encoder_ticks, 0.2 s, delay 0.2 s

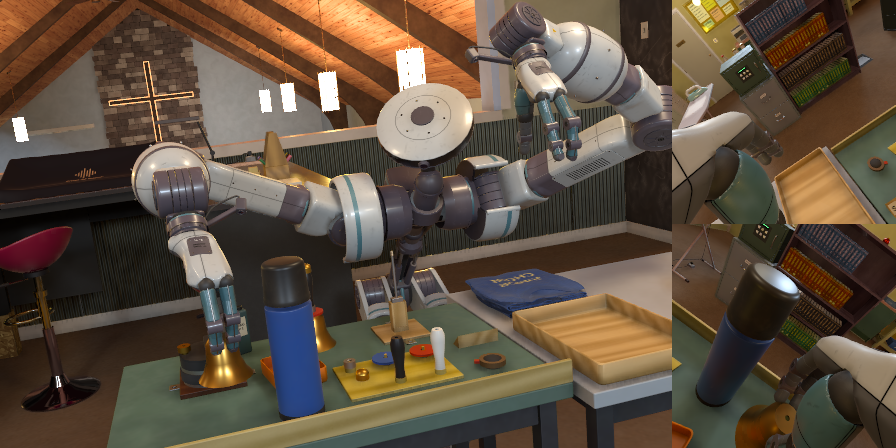R joints 18 118 25 86 114 -49 2, 834 -564 135, 2 -1 -100, 99 11 2, 39, tips 21 28 153, 34 86 155, 8 89 154. L joints 160 35 -70 103 84 -106 66, 718 59 343, 0 0 -100, -100 0 0, 119, tips 21 14 152, 30 -130 154, 6 -130 154. Torso joints 137. Base. Camera 1836 -536 483, -97 17 -19, 19 97 -11
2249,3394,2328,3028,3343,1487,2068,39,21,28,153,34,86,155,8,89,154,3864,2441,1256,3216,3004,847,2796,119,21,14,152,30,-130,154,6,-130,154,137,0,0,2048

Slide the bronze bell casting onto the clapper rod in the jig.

2383,3337,2332,3124,3364,1376,2003,24,24,62,142,32,69,150,8,71,148,3867,2441,1257,3216,3005,845,2796,119,21,14,152,30,-130,154,6,-130,154,136,0,0,2048
